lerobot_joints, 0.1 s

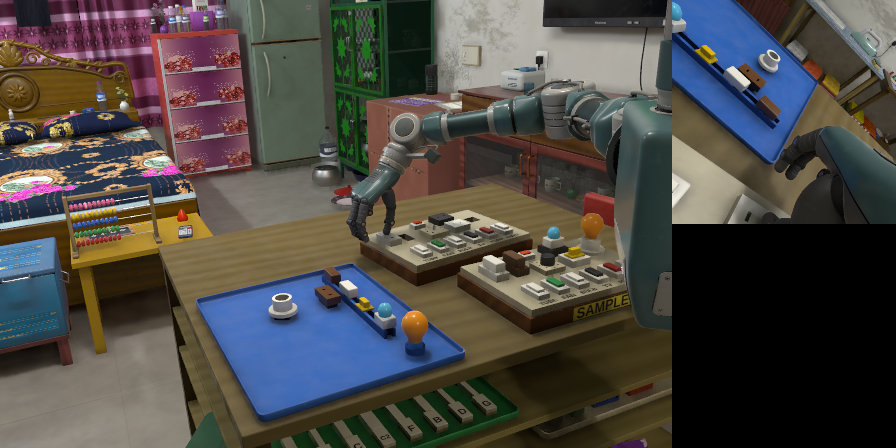R joints 85 76 -96 73 125 -59 -65, 530 -444 71, 2 -1 -100, 66 75 1, 42, tips 15 18 124, 24 74 125, 6 75 126, -10 40 64, -22 40 58. Torso joints 601. Base. Camera 189 749 528, 32 -89 -33, -95 -32 -6
{"j1.pos": 85.1, "j2.pos": 76.5, "j3.pos": -95.6, "j4.pos": 73.1, "j5.pos": 125.3, "j6.pos": -59.0, "j7.pos": -64.9, "grip.pos": 44, "thumb_x.pos": 15.3, "thumb_y.pos": 17.9, "thumb_z.pos": 123.5, "index_x.pos": 23.7, "index_y.pos": 74.5, "index_z.pos": 125.3, "middle_x.pos": 6.4, "middle_y.pos": 75.3, "middle_z.pos": 125.7, "ring_x.pos": -9.8, "ring_y.pos": 40.1, "ring_z.pos": 64.2, "little_x.pos": -21.6, "little_y.pos": 39.9, "little_z.pos": 58.2, "t1.pos": 600.8, "forward.pos": 0.0, "left.pos": 0.0, "turn_left.pos": 0.0}

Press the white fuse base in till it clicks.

{"j1.pos": 82.0, "j2.pos": 75.9, "j3.pos": -96.2, "j4.pos": 71.5, "j5.pos": 128.0, "j6.pos": -57.1, "j7.pos": -68.4, "grip.pos": 43, "thumb_x.pos": 15.2, "thumb_y.pos": 19.0, "thumb_z.pos": 124.3, "index_x.pos": 23.6, "index_y.pos": 74.2, "index_z.pos": 125.2, "middle_x.pos": 6.4, "middle_y.pos": 75.4, "middle_z.pos": 125.6, "ring_x.pos": -9.8, "ring_y.pos": 40.2, "ring_z.pos": 65.7, "little_x.pos": -21.1, "little_y.pos": 39.5, "little_z.pos": 59.2, "t1.pos": 599.1, "forward.pos": 0.0, "left.pos": 0.1, "turn_left.pos": 0.0}
